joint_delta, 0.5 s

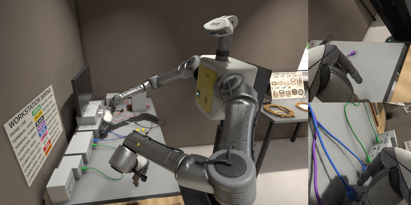R joints 39 49 -49 77 98 -38 -93, 731 -289 47, 54 4 -84, -2 100 3, 19, tips 15 26 134, 16 76 135, 7 47 78, -11 44 71. L joints 46 69 -59 113 111 -68 -85, 487 269 142, 7 -5 -100, 57 82 0, 19, tips 15 -26 134, 16 -75 135, 7 -47 80, -11 -43 71. Torso joints 788. Base. Camera 506 828 776, -12 -90 -42, -99 13 1

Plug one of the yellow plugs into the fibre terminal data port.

R446670481784353542780500t500500500i500499500m500500502r500500499 L500500500499500500500499t500500500i500500500m499500499r500500500 B500500500
